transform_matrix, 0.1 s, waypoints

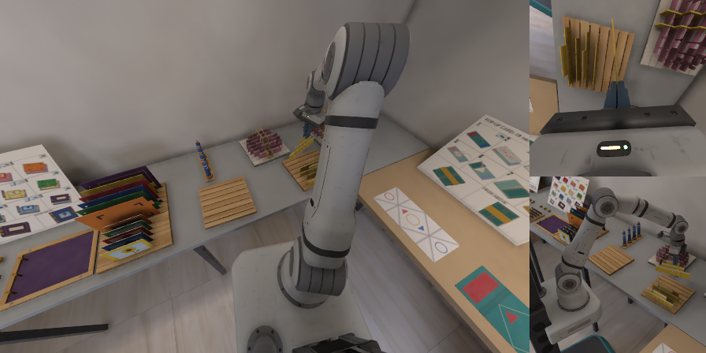R 571 -167 972, 0 0 -100, 84 55 0, 1. Camera -3 136 1482, 60 -12 -79, -19 -98 0
matrix: -0.548 0.837 0.000 0.571 0.837 0.548 -0.002 -0.167 -0.001 -0.001 -1.000 0.972; gripper: 0.001

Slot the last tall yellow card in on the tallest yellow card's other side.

matrix: -0.685 0.729 0.000 0.591 0.729 0.685 -0.002 -0.147 -0.001 -0.001 -1.000 0.981; gripper: 0.000
